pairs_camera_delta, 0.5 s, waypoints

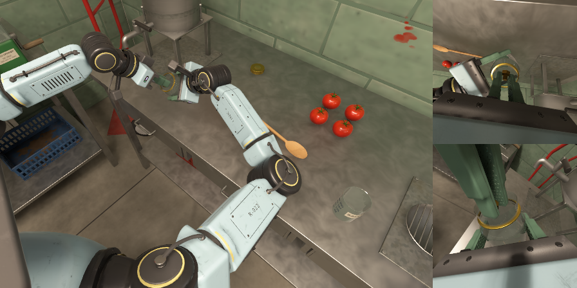R -140 -188 800, -64 -8 76, 15 -99 2, 69. L -159 -191 740, 52 10 85, -63 -63 46, 14. Camera 688, -1 -59 -81

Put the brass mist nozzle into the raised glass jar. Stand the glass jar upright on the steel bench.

R: position x=+0 y=+0 z=+0 grip=-10 | L: position x=+6 y=+0 z=+9 rotation rx=+0.1 ry=+0.0 rz=-0.1 grip=+15
